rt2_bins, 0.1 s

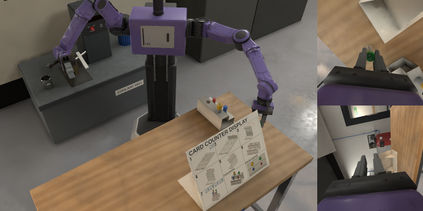R 554 -391 1220, 86 50 1, 1 -1 -100, 22. L 623 552 995, 24 -3 -97, -12 -99 0, 23. Base. Camera 1693 151 2127, -72 -7 -69, -8 100 -2

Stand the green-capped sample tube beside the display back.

0 128 128 128 128 128 128 195 121 122 144 128 128 116 254 128 128 128
